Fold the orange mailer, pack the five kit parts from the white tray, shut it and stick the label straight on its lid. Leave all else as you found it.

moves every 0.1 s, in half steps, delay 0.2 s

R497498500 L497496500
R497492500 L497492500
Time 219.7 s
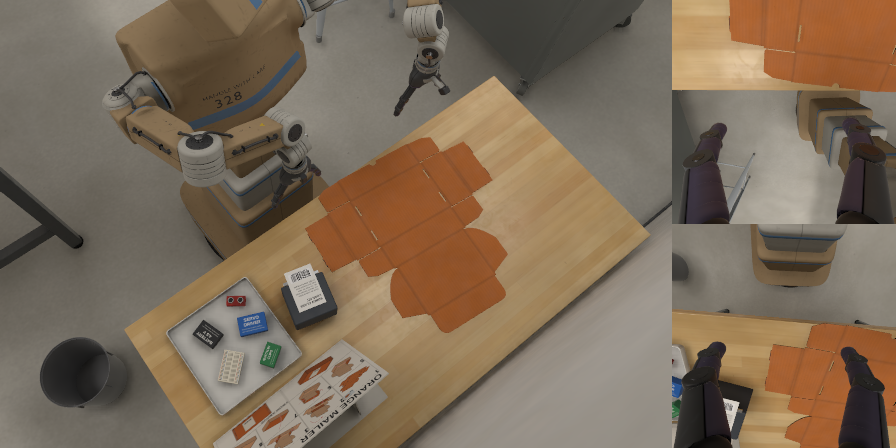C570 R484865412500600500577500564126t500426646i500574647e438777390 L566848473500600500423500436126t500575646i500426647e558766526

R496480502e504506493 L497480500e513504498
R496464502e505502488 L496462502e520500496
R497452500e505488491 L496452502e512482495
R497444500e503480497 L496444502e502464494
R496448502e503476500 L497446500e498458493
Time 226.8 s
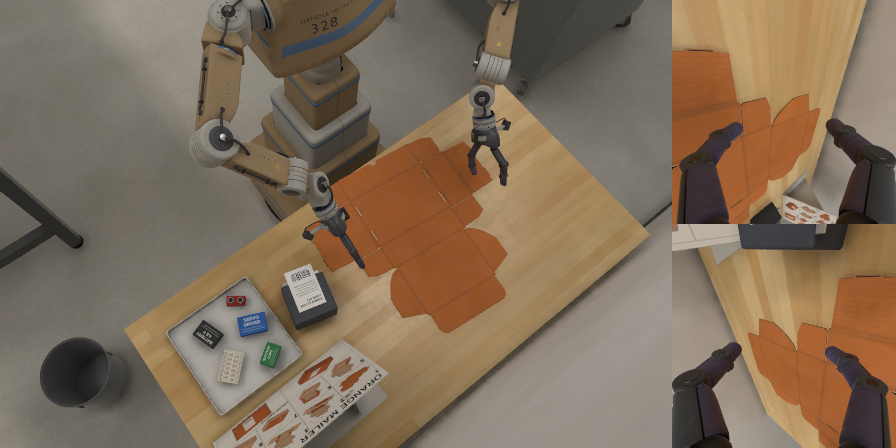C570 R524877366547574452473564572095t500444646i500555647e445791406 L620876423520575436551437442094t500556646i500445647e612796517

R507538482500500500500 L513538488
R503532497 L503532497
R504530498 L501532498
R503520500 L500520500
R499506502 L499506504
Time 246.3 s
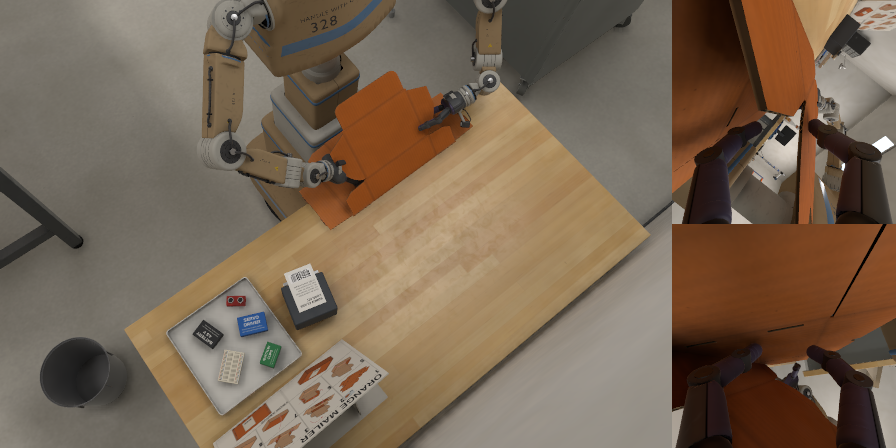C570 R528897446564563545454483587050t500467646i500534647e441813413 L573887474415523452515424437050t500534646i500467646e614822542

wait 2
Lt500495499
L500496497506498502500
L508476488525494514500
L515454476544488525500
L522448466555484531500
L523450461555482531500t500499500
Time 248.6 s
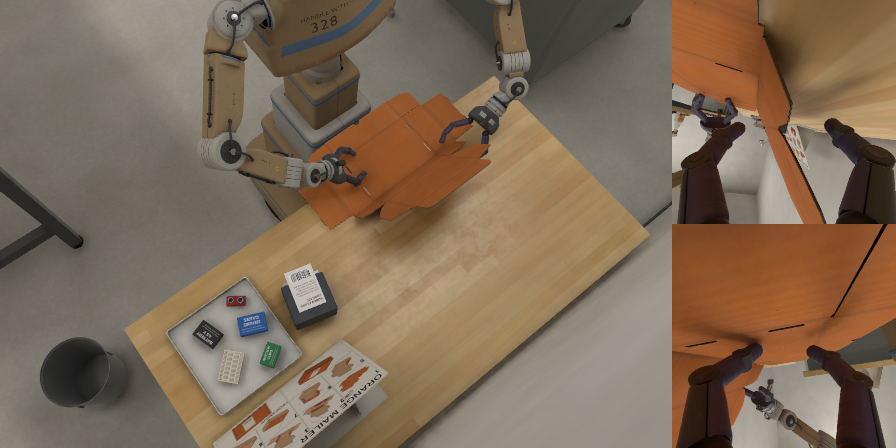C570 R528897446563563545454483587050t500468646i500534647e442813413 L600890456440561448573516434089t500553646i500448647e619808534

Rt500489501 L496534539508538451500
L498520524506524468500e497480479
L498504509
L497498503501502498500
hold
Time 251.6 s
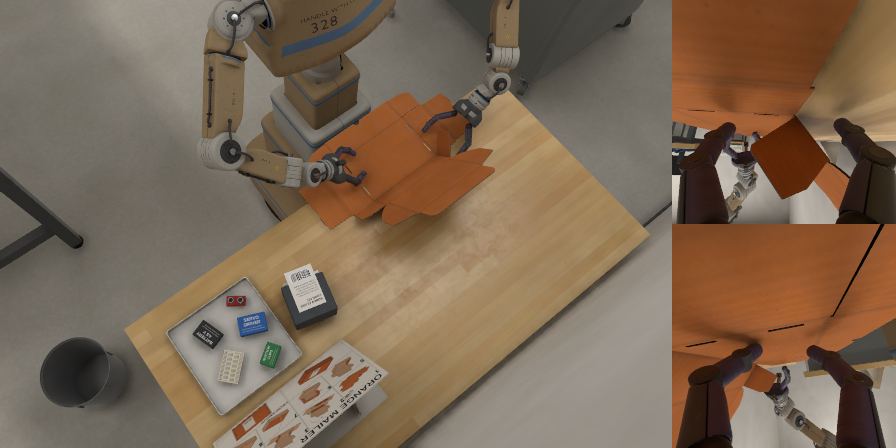C570 R528896446563563545455483588050t500468646i500534647e441813413 L587896461441561447571506429111t500564646i500436647e621811541

L460496482490498484500
L473494498485500474500
L486504507487500478500t500501500
L493512502489500488500
L496512502494500495500
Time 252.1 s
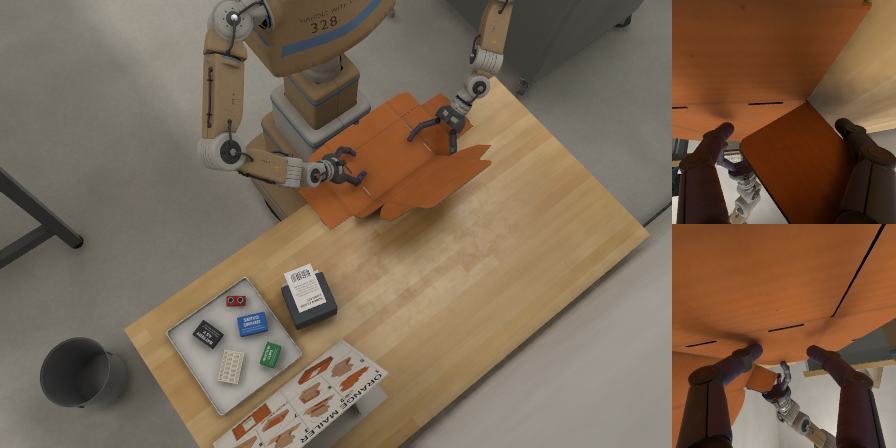C570 R528896446563563545455483587050t500468646i500534647e442813413 L579896457451563440571489430115t500566646i500434647e620811539

L497508503
hold
Lt500499501
R493508502 Li500502501
R485480508498498506500 L497512503
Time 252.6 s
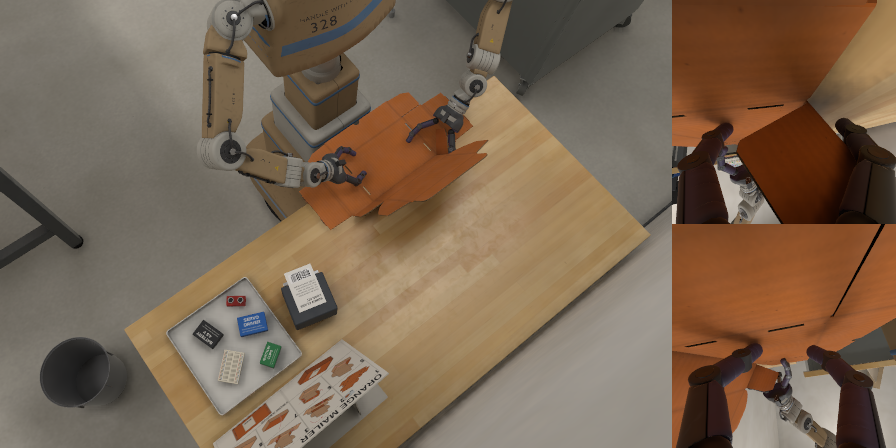C570 R528896446563563545455483587050t500467646i500534647e442813413 L579896457450563440571488430116t500566646i500434646e620812539

R474452518489496506500t500490501 L496516502
R457446537476492506500t500500499e468454485 L497516503i500503501
R437460554464490508500t500507499e465462491 L496516505
R428468562459488507500t500508499e469474497 Li500504501
R432476563458488506500e479496503 Lt500500499
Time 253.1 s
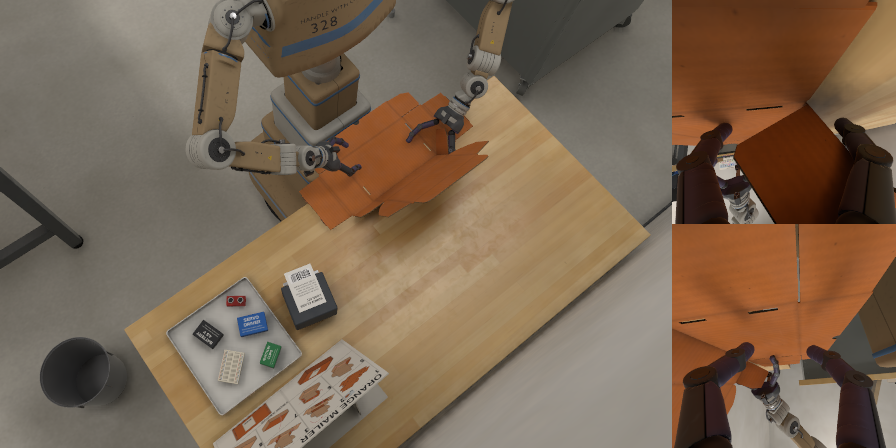C570 R516887455557575533450499587055t500462646i500534647e434805411 L579897457449562440570490430116t500566647i500433646e619812539

R468494559461500496500t500503500
R504512559465512486500 Li500504502
R521522552469520484500
R522524545472522484500
R518526537475520483500e474638644
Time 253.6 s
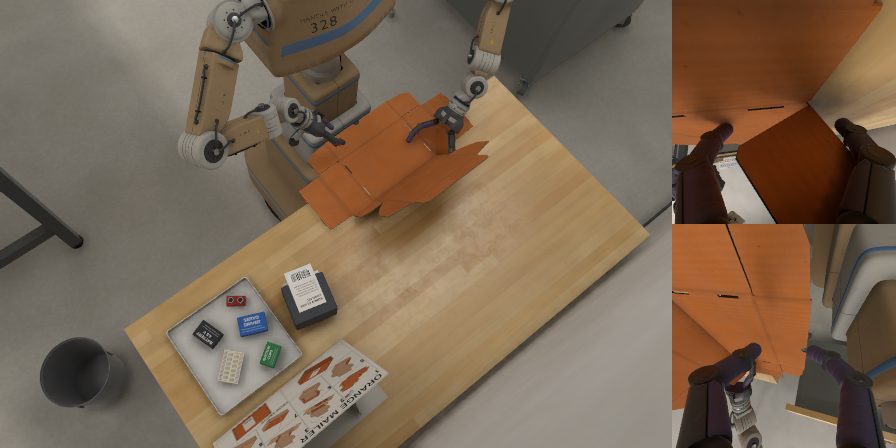C570 R513888468562578507455528585051t500466646i500534647e430821419 L579897457449562441570490430115t500566646i500434646e619812539

R515534531473522485500e486618654
R519550533475522486500 Li500504502
R529560530479518487500
R540540500487510491500 Li500504502
R543508463 Lt500500501
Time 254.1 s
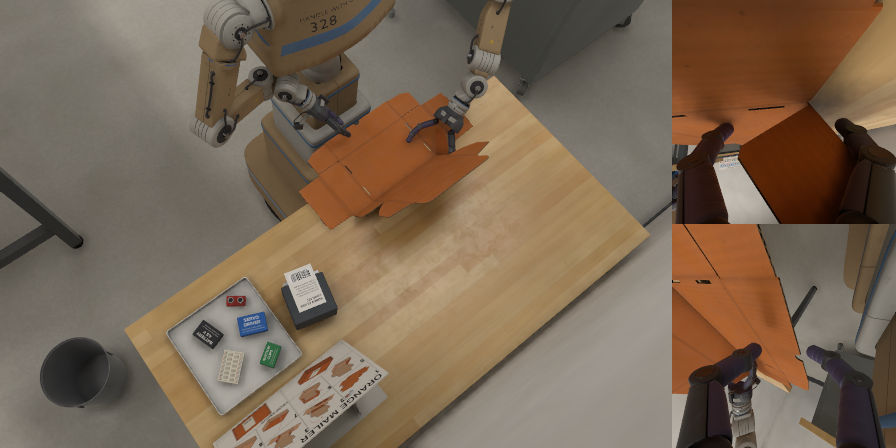C570 R520900478571568481474550583051t500467646i500534647e430847452 L579897457449562441570490430115t500566646i500434646e619812539

R531474461505498504500 Li500504502
R517450480511492509500
R511452491515488510500
R516464490516486509500i500497499
R515474489516488509500i500495499
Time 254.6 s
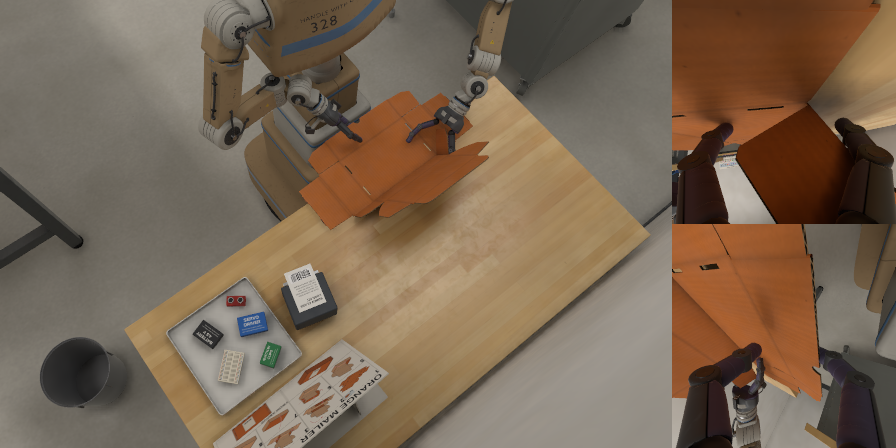C570 R527893471567573489467543584054t500467646i500537648e434843443 L579897457449562441570491430116t500566646i500434646e619812539

R513476488516488512500i500493499 Lt500499499i500505502
R513478488516488512500i500491499
R514482480518486513500i500490499
R523482473524482518500i500489498 L497514503
R532480459530478526500i500488498 Li500505502
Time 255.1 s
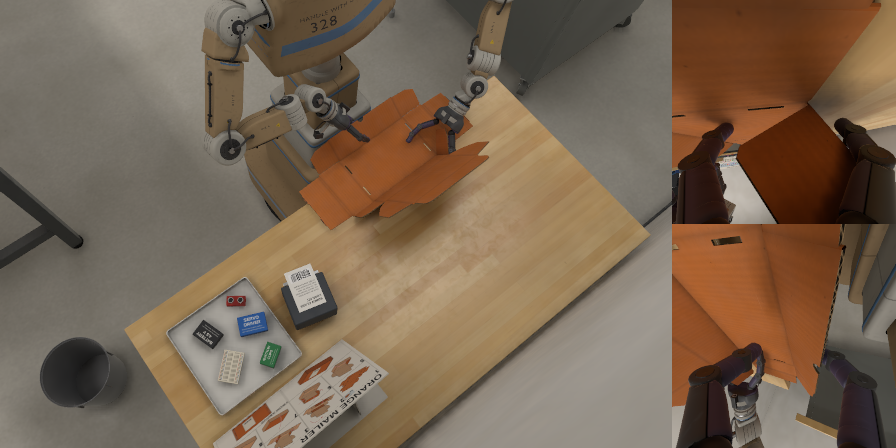C570 R531888467560579508453527584056t500467646i500539647e441832427 L579897457449562441570491430114t500565645i500435647e619812539

R540486450531478529500i500487498 Lt500501501i500505502
R547494445529478528500i500487498
R550508445527480523500i500486498 Lt500500501i500504502
R546522447523484520500i500486498
R531520461515490513500i500487498
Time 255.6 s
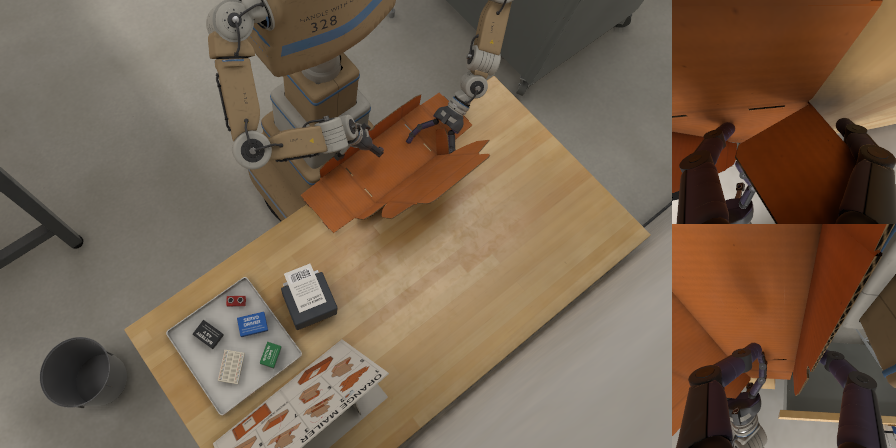C570 R541887457539585537435496576053t500467646i500536646e462819418 L579897457449562440571490430115t500567646i500435647e619812539

R513508482i500488498 Lt500498500
R501498496500500500500i500488498 Li500504501
R498498499
Lt500498501i500503501
Ri500491499
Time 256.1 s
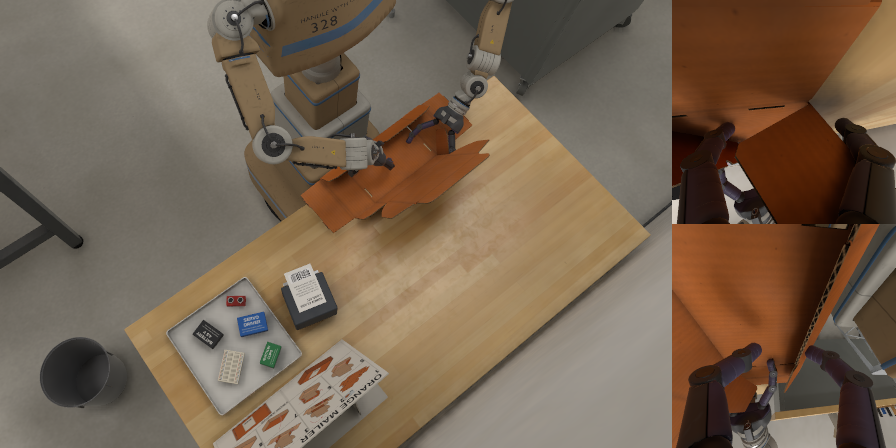C570 R544890453532584544432487573048t500467646i500531646e471816419 L579897457449562440571490430114t500566646i500436647e619812539

Ri500492499
Li500503501
Ri500493499 Lt500499500
Ri500494499
Li500503501
hold
R483488520492506493500i500495499
R461474543482514484500e423534497 Li500502501
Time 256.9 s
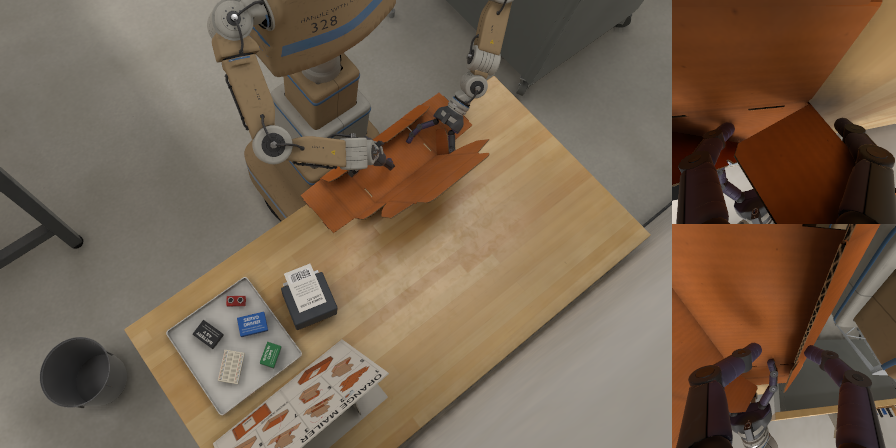C570 R544890453532584543433488573048t500466646i500531646e471816419 L579897457449562440571490430114t500565646i500435647e619812539

R444476560473522477500i500497500e401550507
R440494564467528471500i500499500
R432502542473526477500i500501500
R425504501483516486500i500504501 Lt500499500
R424506469494506492500i500505501 Lt500501500
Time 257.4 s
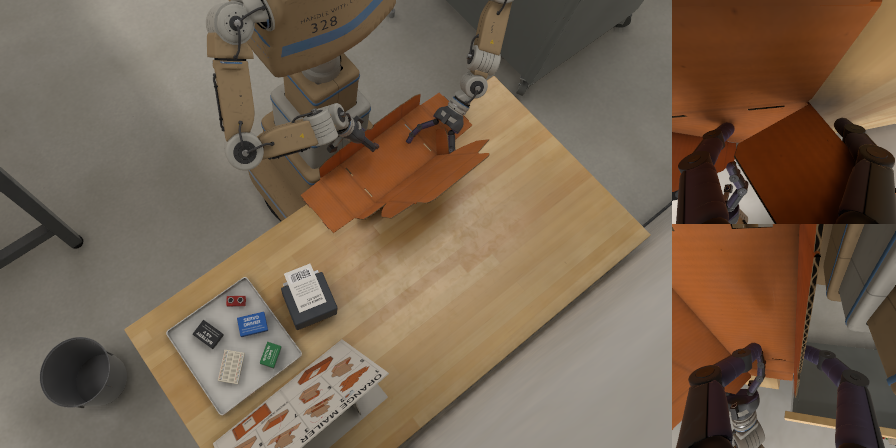C570 R529887464555583514449520584044t500467646i500528646e447828422 L579897457450562440571490430114t500565646i500435647e619812539

R426510455501500496500i500505501 Lt500501500
R428516449510494501500i500503500
R429522447520486504500 Lt500499500
R429526447529482506500
R431526446530482508500
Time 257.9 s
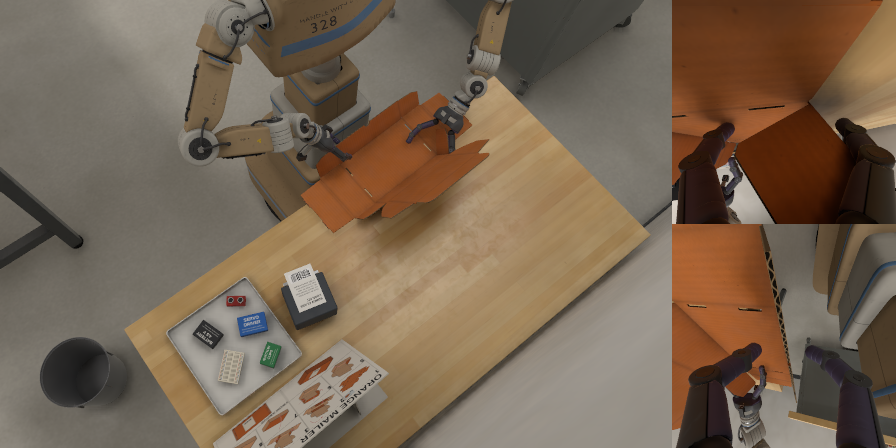C570 R510891451553581524444512582050t500467646i500533647e422820421 L579897457449562440571490430115t500566646i500435647e619812539

R449518461522486505500
R476506485
R496500499
Li500501500
hold
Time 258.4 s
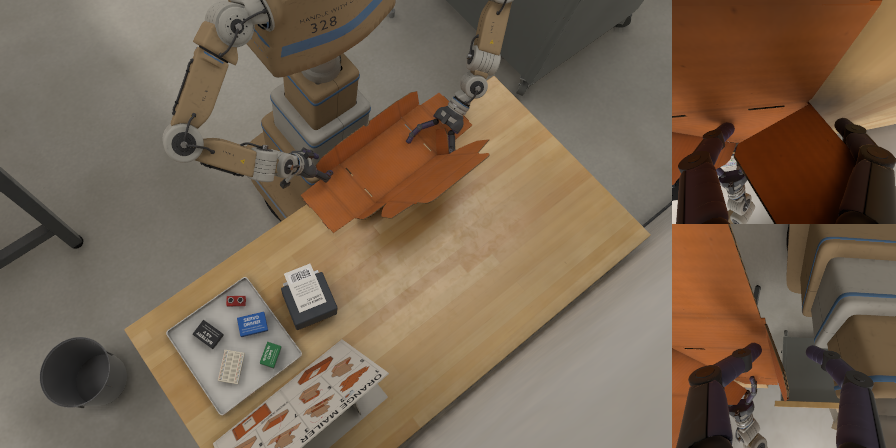C570 R501895444549579538438501578050t500467646i500533647e418814420 L579897457449562440571490430114t500566646i500435647e619812539

R507496485500498500500
R521490460 Li500501501
R533486449502496501500
R541480449
R550476461497498503500
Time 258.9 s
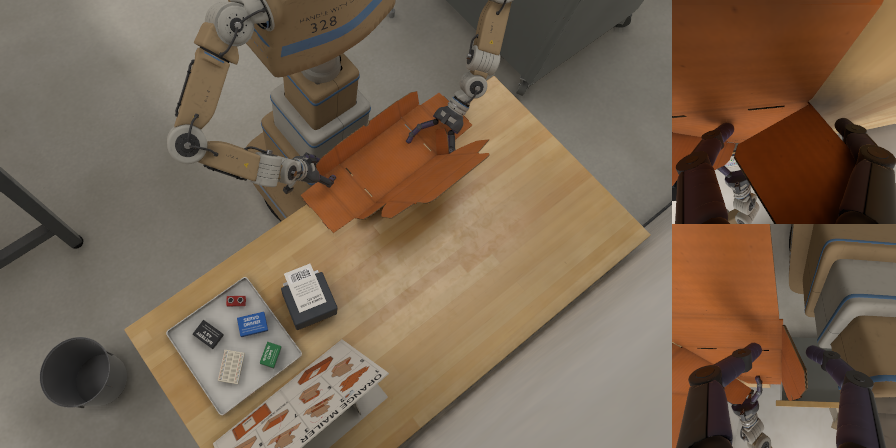C570 R505893437548579539436500577050t500467646i500533647e423814418 L579897457450562440571490430115t500566646i500435646e619812539

R556476474495500503500
R562478492493500505500 Lt500499501i500501502
R566480509493500508500i500497500
R562486527493500508500
R555494540493500508500
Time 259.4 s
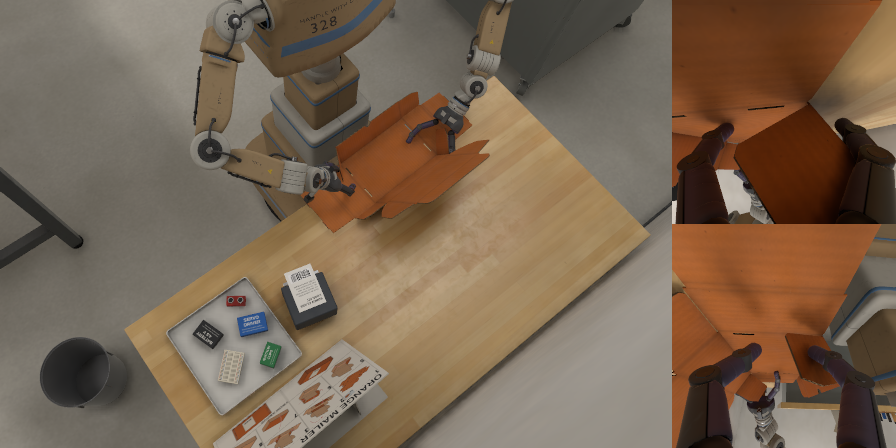C570 R521888432544582537436500577052t500467646i500535647e439814414 L579897457450562440571490430115t500566646i500435647e619812539

R537498537495500506500i500497500 Li500502501
R516498519
R483498486500500497500
R450500451507500492500
R443504425508500491500i500501500
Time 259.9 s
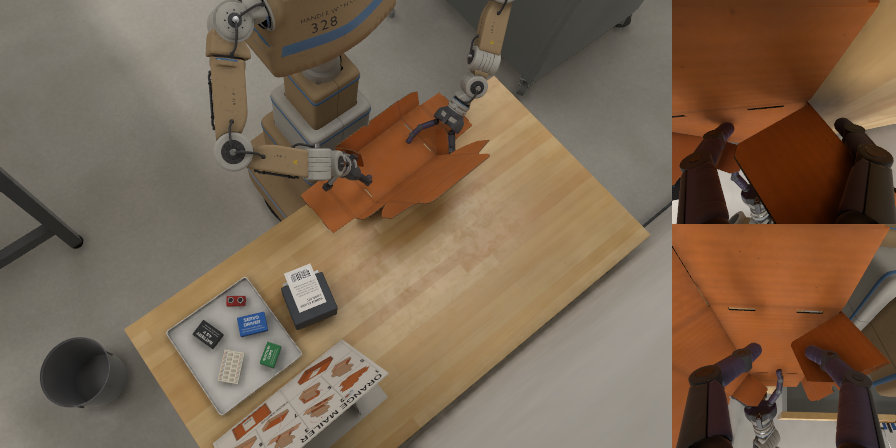C570 R526888435542584535436500576048t500467646i500531647e446815414 L579897457449562440571490430115t500566647i500435647e619812539

R460506408507500492500 Lt500500499
R480514398504500495500i500502500 Li500501500
R493522401504500495500
R508526414
R526526433500502500500e614484506
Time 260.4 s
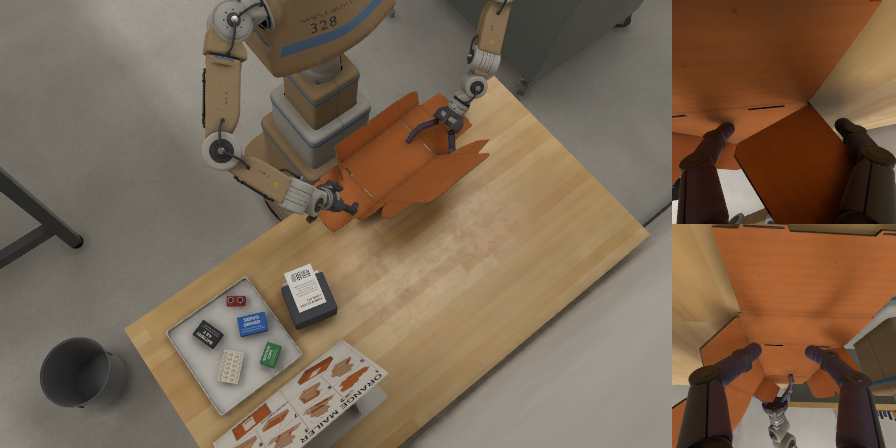C570 R519891412546579540435499576049t500467646i500532647e446811412 L579897457449562440571490430114t500566646i500435647e619812539

R538524446e631486520
R551508483496500499500 Lt500499501
R559498527
R521490549491490495500
R475476547482474487500
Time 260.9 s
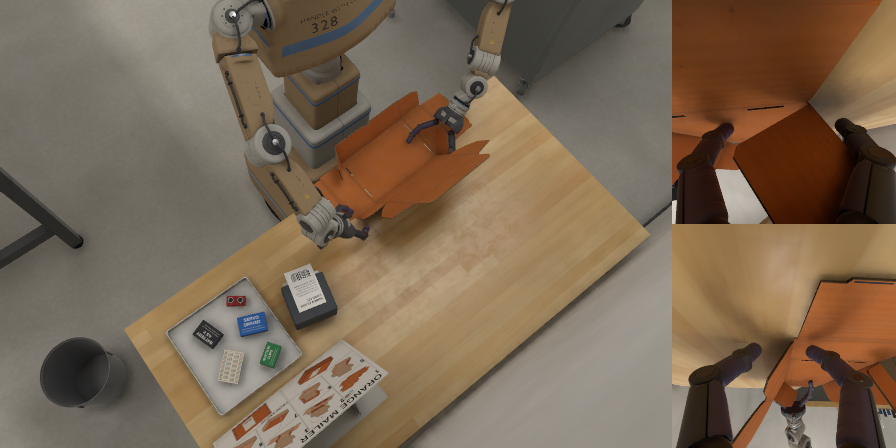C570 R532896405547578541434501575050t500467646i500533647e469809415 L579897457450562440571490430115t500566646i500434646e619812539

R456472539474462481500
R463478537471454478500
R477482536470450477500
R490484536470450480500 Li500502502
R504486538467450483500t500501499
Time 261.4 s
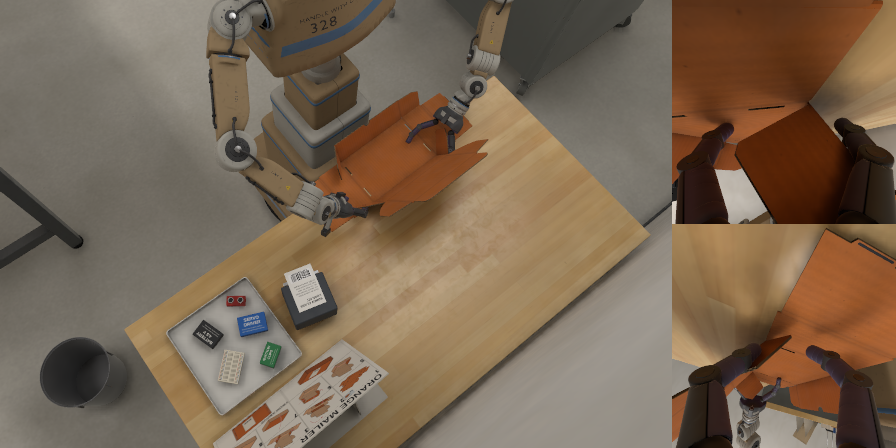C570 R524890414547580538414530541050t500466647i500533647e448807410 L579897457450562440571490430114t500565646i500434646e619812539

R516488540466450484500 Lt500501500
R534492543474460491500
R547496540483476498500
R536496526
R509498508t500494501i500505500
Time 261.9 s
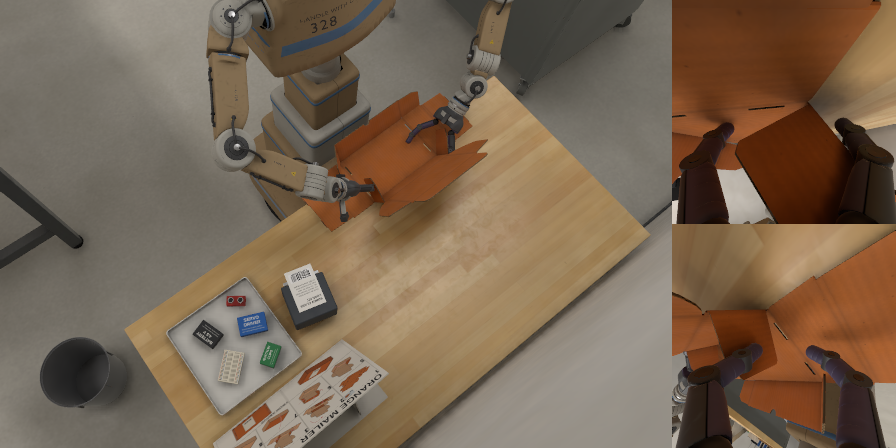C570 R530889424541584535410543503048t500468645i500533647e453805410 L579897457449562440571490430115t500566646i500435647e619812539

R469494481508512499500t500479500i500517500 Li500502501
R433490464520526499500t500472499i500520500
R410496478525540498500t500474498 Lt500499500
R400508506530552499500t500488499
R397516522531558498500t500502501
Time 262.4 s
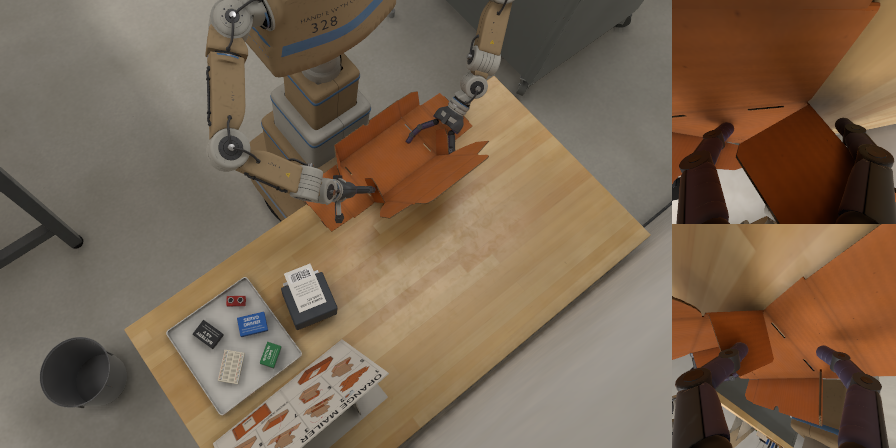C570 R517888420549579535413541528095t500440645i500551647e440805410 L579897457449562440571491430115t500566646i500434647e619812539

R397516525531558498500t500504502i500504500
R401512523532550490500t500497501i500510500
R402508522533544483500 Lt500500499i500502500
R404504520534542479500
R404506520532540478500
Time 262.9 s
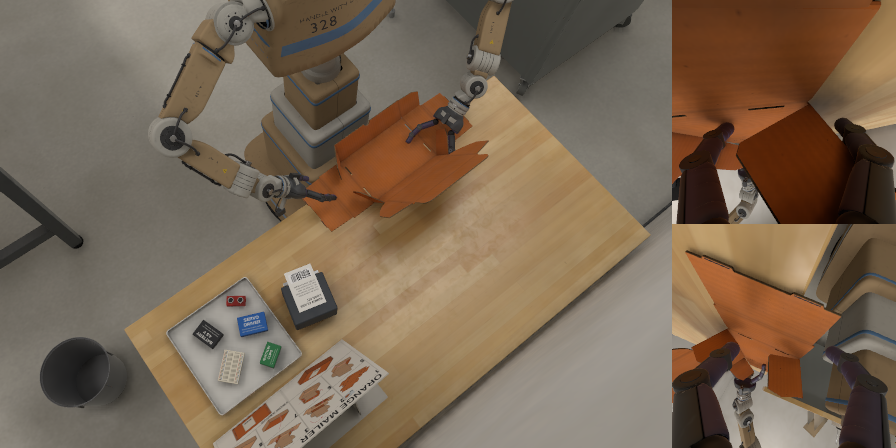C570 R493892425568567529438531572105t500438646i500560647e408805422 L579897457449562440571490430114t500566646i500435647e619812539

R418520519527534481500
R440536517520524486500
R470562514512514492500 Lt500500501
R494578510
R503556508 Li500501502
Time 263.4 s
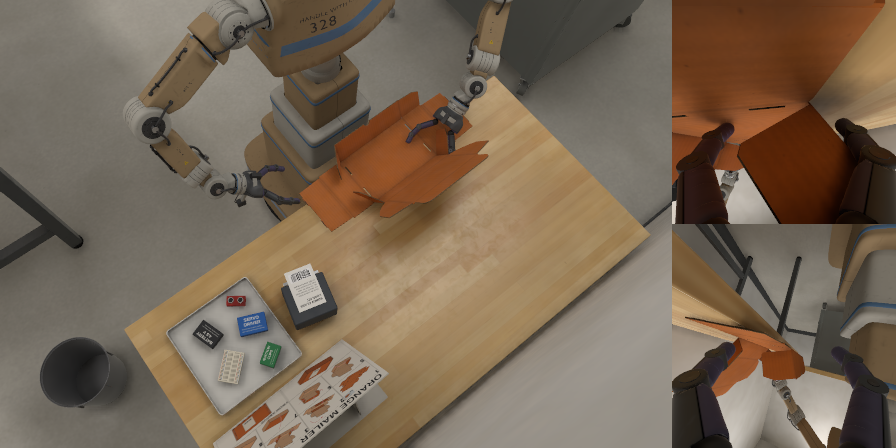C570 R475902429583551522464520591109t500436646i500562647e400809430 L579897457449562440571490430115t500566646i500435646e619812539

R503518505
Lt500499500i500502502
R502498501
R503498503
R514498512 L499518504
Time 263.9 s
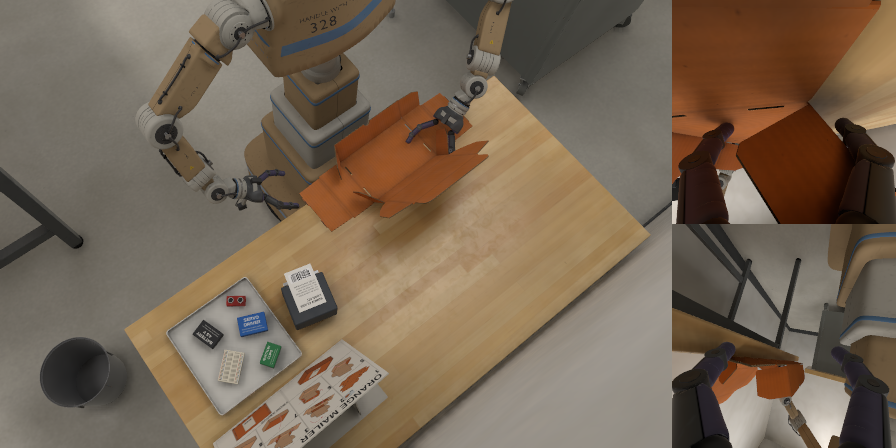C570 R476907430583551522464520591109t500436646i500562647e403816432 L579897457449562440571490430115t500566646i500435647e619812539

R526498522500502500500 L499520504
R532498527
R532494527500502500500t500498500i500503500
R529470522499500502500
R522444511499496504500t500496500i500504500
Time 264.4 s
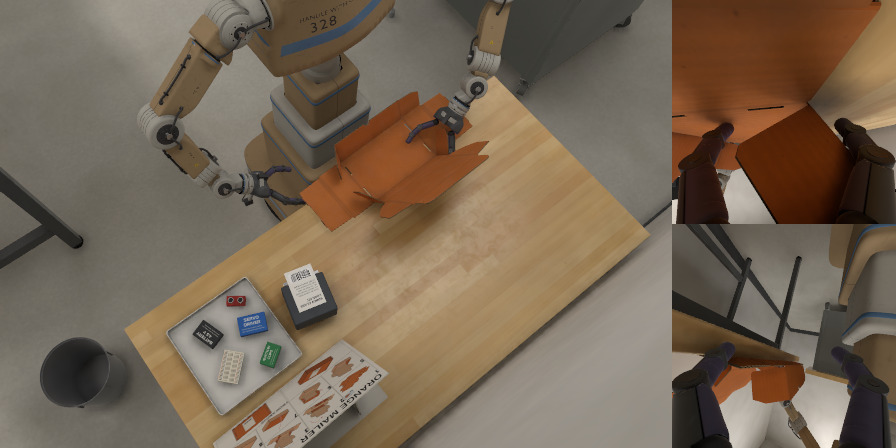C570 R482907435584551521465520592110t500436646i500563647e404817432 L579897456449562441571491430115t500566646i500434647e619812539

R520434507499494507500t500496500i500503500
R526436509499494507500t500495500i500504500 Li500503501
R534438513498494509500t500493500i500504500
R538442517498492511500i500504500 Lt500498500i500505501
R544444522495494512500t500493499i500505500e508476481 Lt500492502i500513503
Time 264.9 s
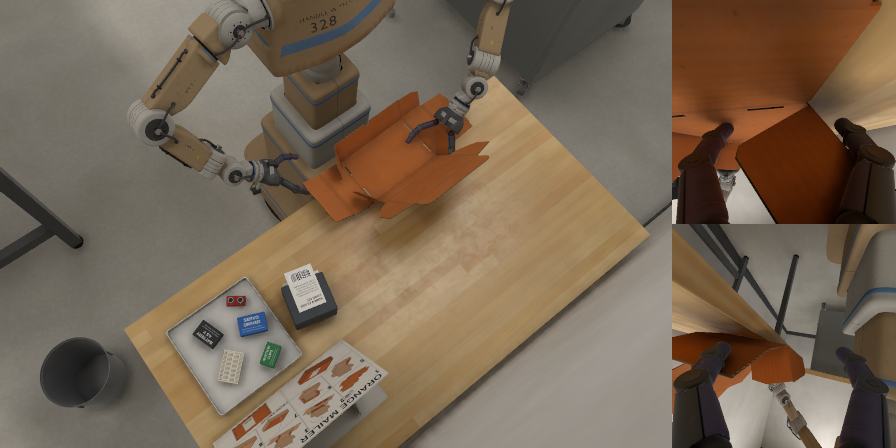C570 R489892437579556523460519590124t500429646i500569647e400806428 L579897456449562441571491430115t500566646i500434646e619812539

R550448525492496512500 L498518506495498490500t500482502i500528503
R553456527486498517500i500502500 Lt500469502i500548500
R553462530483500520500t500500499 L499520504494498489500t500464499i500560495
R546474526482502518500t500501500 Lt500469498i500560493
R537486521483504514500t500502500 L503520500495496488500t500476494i500554487
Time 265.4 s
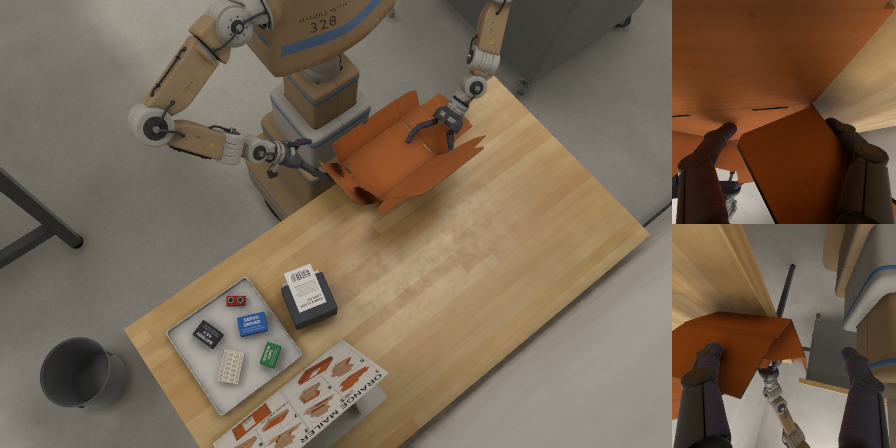C570 R501880444570569519456521587126t500422645i500574647e404804424 L578897458449562441571492430076t500541648i500448648e619813539

R531492519484504513500t500502501 Lt500475489i500531485
R529492522482502511500 L496506507t500482492i500509494
R529494522481502513500t500502501 L495502506t500494497i500492503
R531498519481504516500 L496502505498498499500t500501501i500482509
R531502513484504515500 Lt500519504i500463511
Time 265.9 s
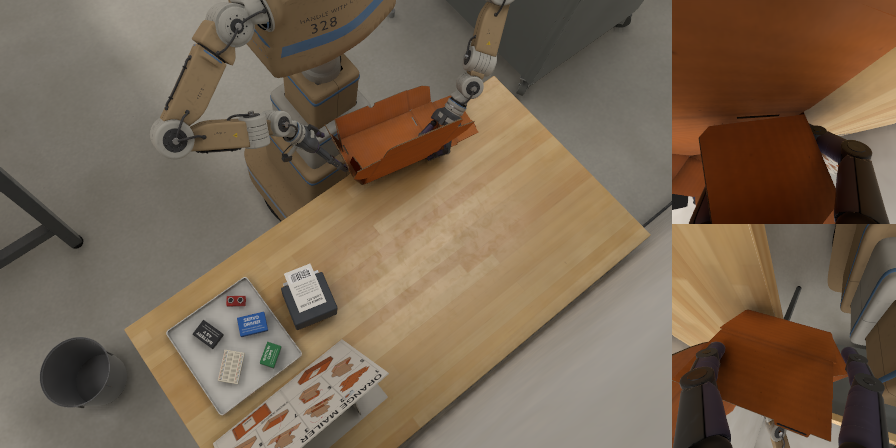C570 R510878448561580503456531584126t500425646i500574647e416811419 L579899457453563438572486432005t500519642i500497637e619814540

R530502505484502513500 L497502503t500511504i500476509
R528502492488500508500t500501501 L496504505t500518502i500462507
R524502484493500505500 L493508508500500500500t500501500i500469506
R523502483496500505500 L491510508t500511500i500453504
R523500483498500506500 Lt500499500i500461504
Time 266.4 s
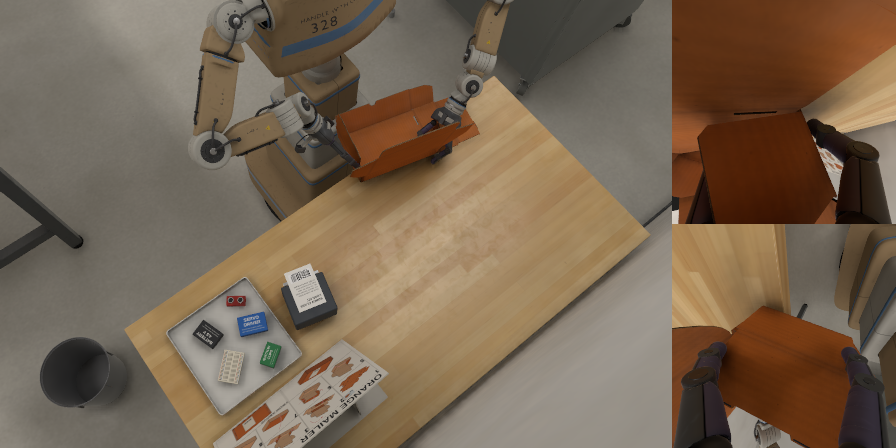C570 R517878447555583493455536582126t500427647i500574647e436815414 L579898456454562436573485433039t500537646i500481642e619814540

R523500480 L491514511503500500500t500506500i500453501
R521500479497500503500 Lt500499499i500457500
R521498479495500503500t500499499 Li500455500
R520498480 L490520512503500497500t500496500i500475503
R515498486499502502500i500496501 Lt500497500i500498502
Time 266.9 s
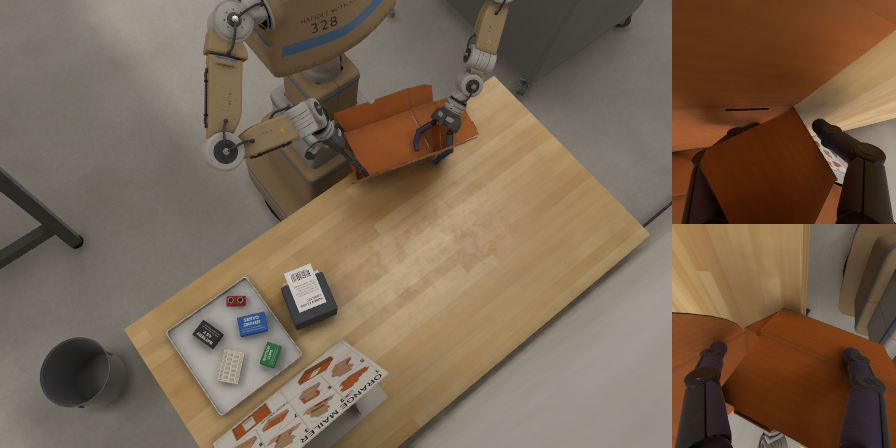C570 R523879441552585491453537580126t500427647i500577646e444813413 L579897456454561436573486434056t500539646i500466644e619814541

Ri500495502 L488522514503500497500t500493499i500511500
L491522511t500484497i500523496
Ri500495502 L495520509501498496500t500479495i500526493
Rt500499500i500495502 L498520506t500470491i500537485
Ri500495502 Lt500478493i500526490
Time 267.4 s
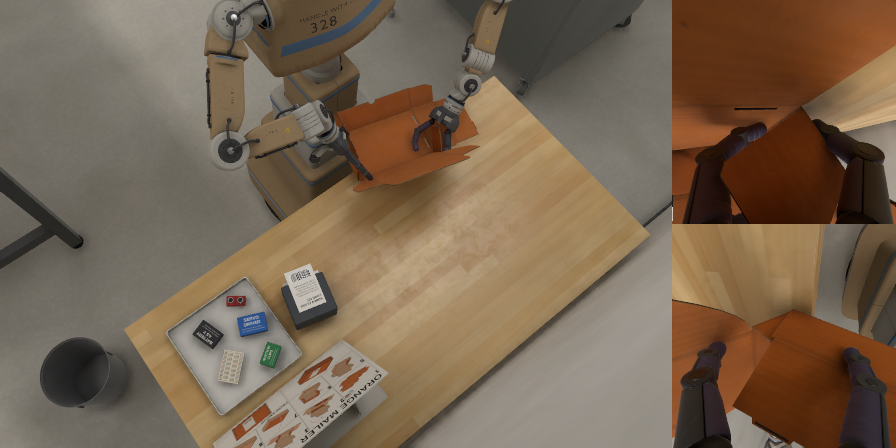C570 R525879439551585490453537580126t500426646i500576646e446812412 L578898457454562436574487434034t500531645i500480642e619815541

Ri500495502 L495506506498498496500t500485497i500512499
Rt500499500 Lt500495501i500500505
Lt500498502i500494507
Lt500500501i500491506
Ri500500501 Lt500502501i500487507
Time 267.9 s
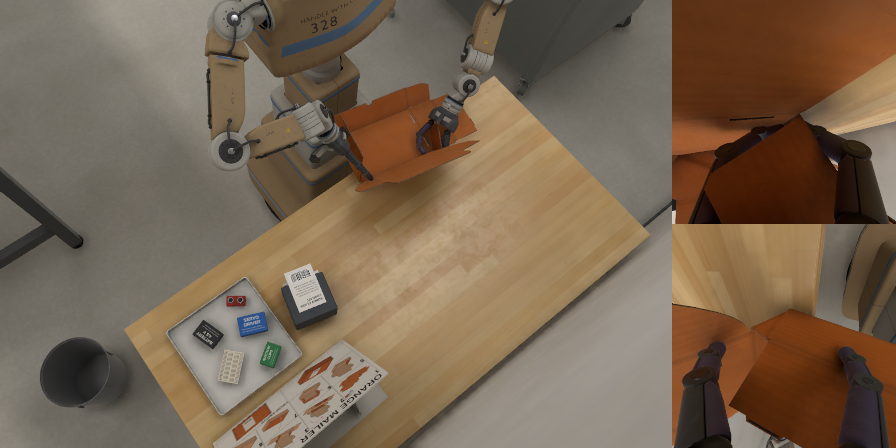C570 R525879439551585490453537580126t500425646i500571648e446812412 L578900457455562436574486434009t500522644i500496639e619815541

Ri500501500 Lt500502501
R500498500500500500500 L496504502t500502501i500486507
R505498491500498500500t500499499i500501499 L498502499501496498500t500502500
R514500480500494500500t500499499i500501499 L504504493501492498500i500485507
R520500470500490500500 L506504490500488500500t500501500
R524498463501488498500 L510506488500486500500
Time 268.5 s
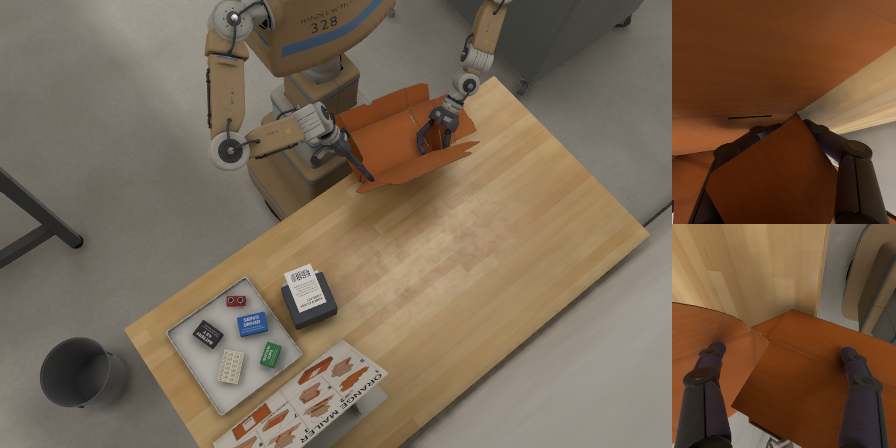C570 R526879437551586491451537579126t500425646i500575646e446811412 L579899457457563435576485437016t500525645i500493640e619815541

R527496460500488497500 L512506486500488500500t500501501i500489506
R530498459500488497500i500495502 L512508486501488498500t500505501i500477506
R528498461501488498500 L513508488501486498500i500473506
R521496476i500493503 Li500470506
R494498510500502500500i500492503 L495500503500504500500i500471506
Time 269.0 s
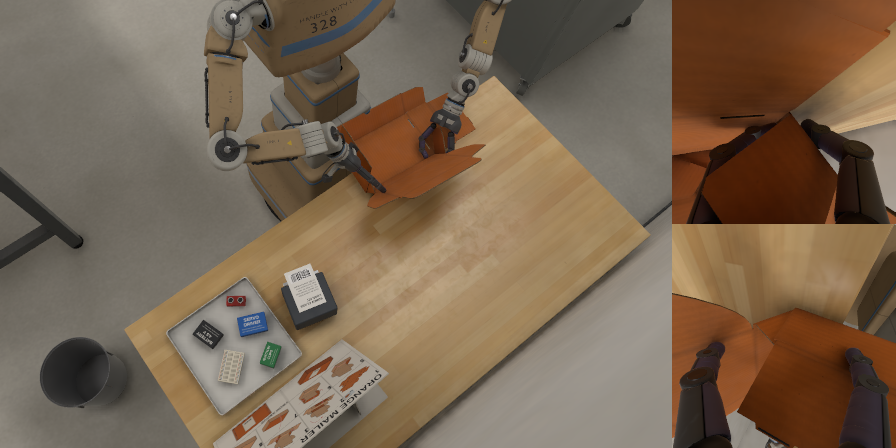C570 R534879426551586499440536572126t500425646i500578645e446809411 L583898452466562430583485447031t500530646i500482642e618816542

Rt500501500 Li500471505
Ri500492503 L492504506i500472504
Li500474503
L493508508i500475503
R504498498i500494503 L493512508501500498500i500476502
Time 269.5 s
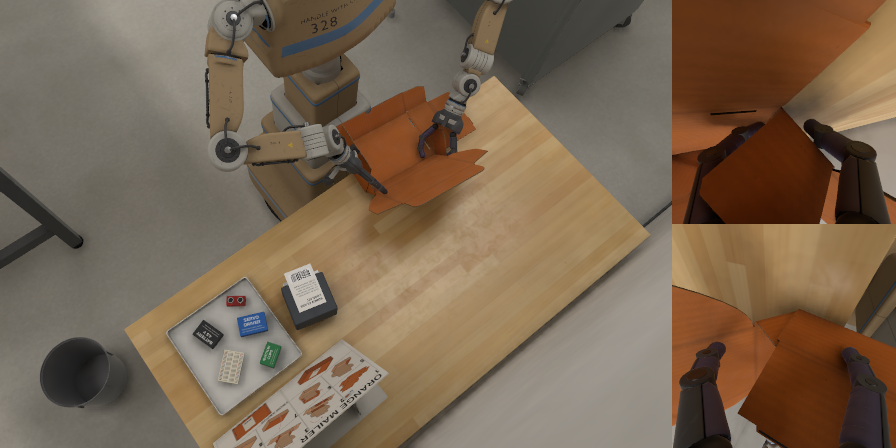C570 R532879428551586498441536572126t500426646i500574646e446809411 L583897452464562430582485445043t500530646i500471646e619815542

R517498483498498499500 L499524507504494498500
R528498471498496496500 L505534504504490498500
R527498468498494496500 L507536501504488495500i500478502
R523498473500494497500i500493502 L507534498505490494500
R516498482500496500500 L506534500504494493500i500483504
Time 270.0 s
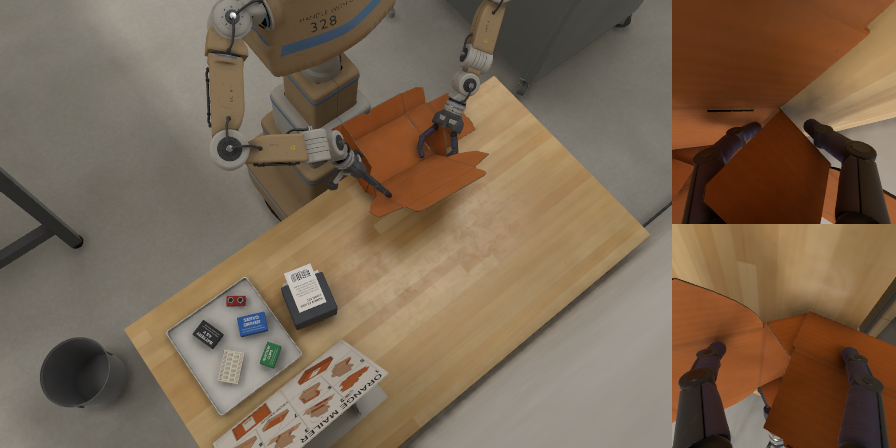C570 R536879423552585500438538569126t500426646i500574647e448808411 L584897452467561428586487450049t500530646i500465645e618817542

hold
L499534502502496491500i500488505
Li500490505
Li500492505
Li500493505
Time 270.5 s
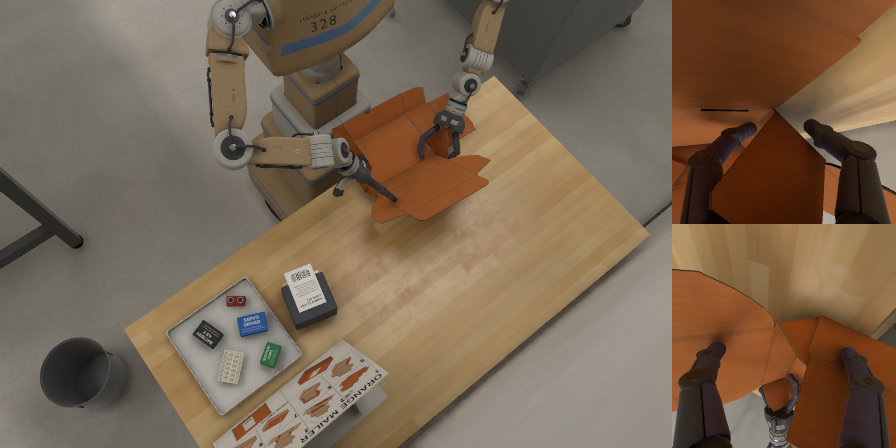C570 R538879421551586501437537568126t500426646i500573647e449808411 L585897451468561428587489452052t500530646i500462645e618816542

Ri500496502 Li500494505
Li500495505
R488498511500510497500 L499530502i500496505
R470498529498520499500 L499524504i500497505
R458498540500524500500i500498500 L499524504i500498505
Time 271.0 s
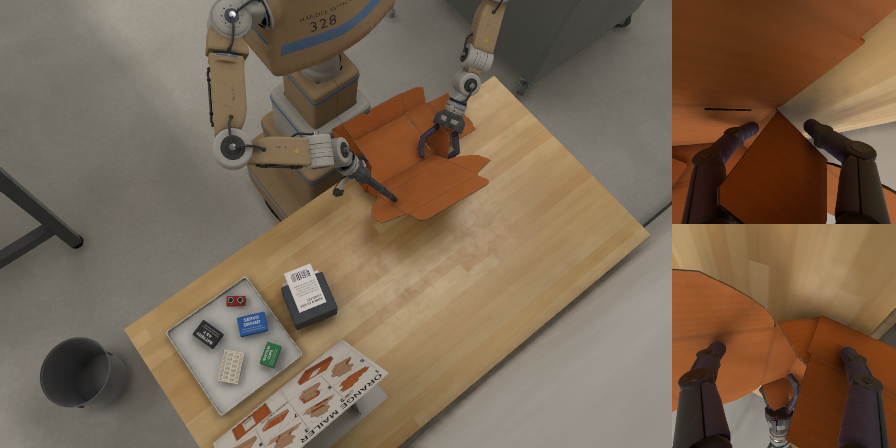C570 R536879422552585498440538570126t500426646i500570649e448808411 L585897452468562428587489452050t500530646i500464647e618816542

R455498543499526502500i500501499 Li500498504
R455500543499526502500i500503498 Li500499503
R454500545499526502500i500505498 Li500499502
R457502544499518502500i500506498 Li500499502
R461504546496506502500i500506498 Li500500501
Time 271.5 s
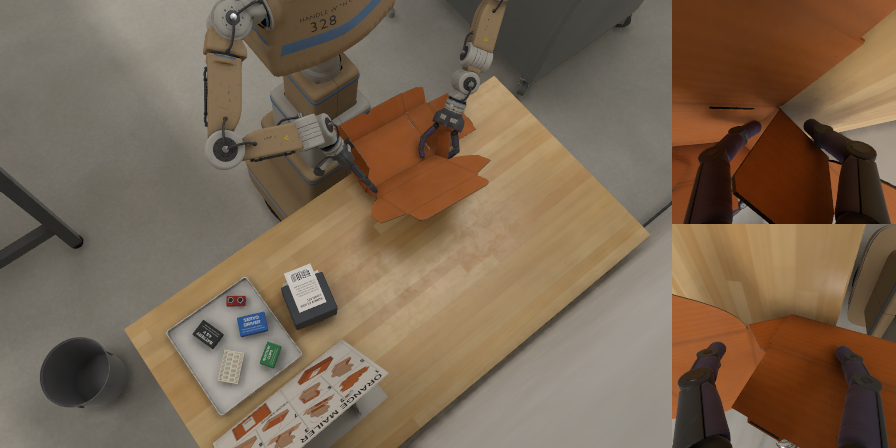C570 R525878432550586486456539581126t500426646i500569648e444811412 L585897452468562428587489452048t500530646i500466649e619816543

R465508547496496502500 L503526500i500500501
R465510549496492502500i500504498 Li500501501
R467508551497494503500i500503499e517510504 Li500502501
R471504552t500500501i500501500e544500501
R475500550i500499501e574488497 Li500503501
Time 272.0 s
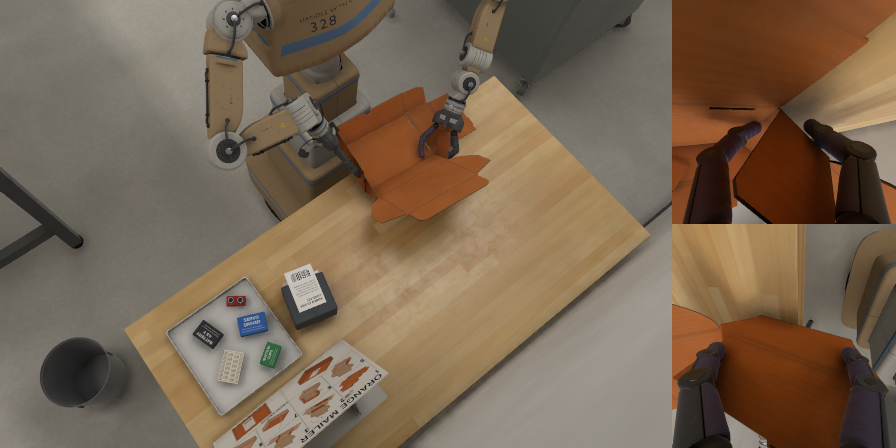C570 R515880446549586483454541579126t500425645i500576646e445815414 L584897452468562428587488452047t500530646i500467647e619816543

R477500549e613474500
R490498539504506498500e631460507
R515492529514518493500e594462504 Li500504502
R533492517518522492500e543466500
R531494498510514498500t500501500e518472492
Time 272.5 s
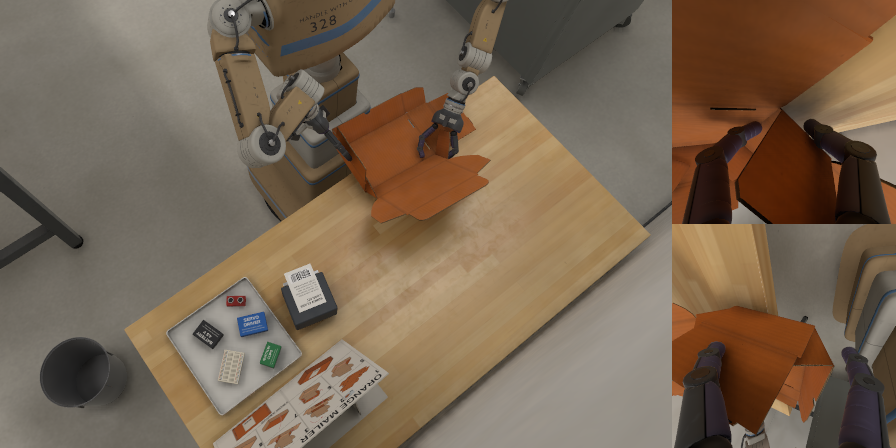C570 R513880456551585485461539583126t500425646i500574647e469809415 L584897452468562428587488452047t500530646i500467647e618816543

R524496481500504503500e507474492 L506522500i500505501
R524498476498500506500e501480493 L507518501i500505501
R521498476498498506500i500499500e490488494 L508516499i500505501
R517498477497496503500e472496489 L513516498501496493500i500505501
R515498479499494502500 L517516496501494493500i500506501
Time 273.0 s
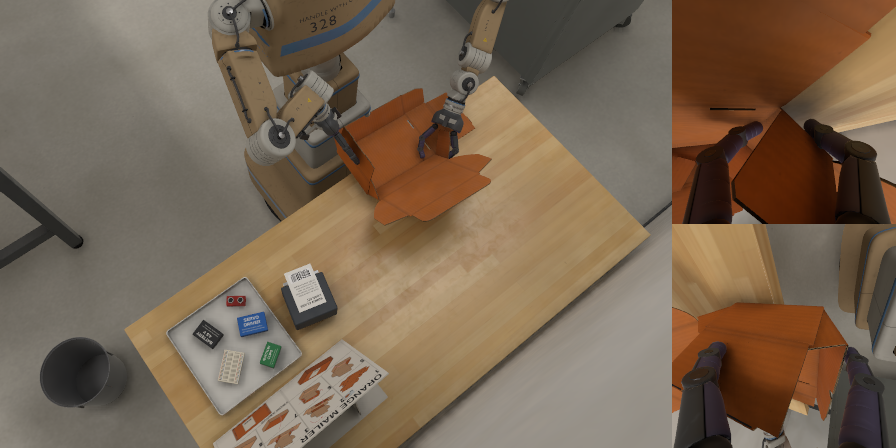C570 R520879451548586484465536587126t500426646i500575646e471803413 L585897452469562428587488453046t500531646i500468647e619816543

R513496479500494500500i500498501 L518516494501492493500
R513496479501494498500 L519516493501492493500
R515498479501494498500 L519516493501494493500
R515498479498494499500i500498501 L519516493502494491500t500500499i500506500
R515496479498494499500 L519516493502492491500i500506500
